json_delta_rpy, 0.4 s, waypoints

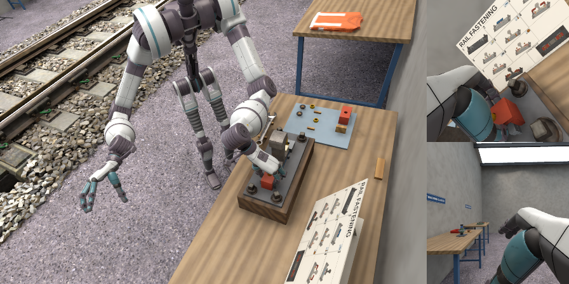R 613 -670 274, 77 -22 -60, 21 -79 57, 119, tips 21 -14 152, 30 130 154, 6 130 155. L 791 -49 171, -10 16 -98, -82 -57 0, 42, tips 21 -26 153, 30 -88 155, 6 -89 154. Base. Camera 1362 -418 1112, -67 20 -71, 44 88 -17

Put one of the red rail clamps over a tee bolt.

{"right": {"position": {"x": -0.3, "y": 0.1, "z": 0.2}, "thumb": {"thumb_x": -0.1, "thumb_y": 0.1, "thumb_z": 0.0}, "index": {"index_x": 0.0, "index_y": -0.1, "index_z": 0.0}, "middle": {"middle_x": -0.1, "middle_y": -0.1, "middle_z": 0.0}}, "left": {"position": {"x": -0.4, "y": 0.5, "z": 0.5}, "grip": 0.37, "thumb": {"thumb_x": 0.0, "thumb_y": 1.1, "thumb_z": 0.0}, "index": {"index_x": -0.1, "index_y": -1.4, "index_z": -0.1}, "middle": {"middle_x": -0.1, "middle_y": -1.3, "middle_z": 0.0}}}
